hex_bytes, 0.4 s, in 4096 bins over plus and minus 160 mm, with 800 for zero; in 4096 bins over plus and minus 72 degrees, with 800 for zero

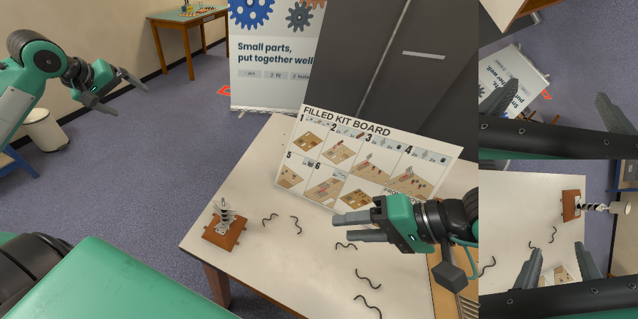R 217 394 206, -63 71 30, -68 -70 21, 46. L -317 290 543, 32 76 56, -83 51 -21, 110. Base. Camera 1385, 0 70 72, 100 0 0

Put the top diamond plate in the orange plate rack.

7F2C26C147F97FD3909497FD805803800800800000800800800
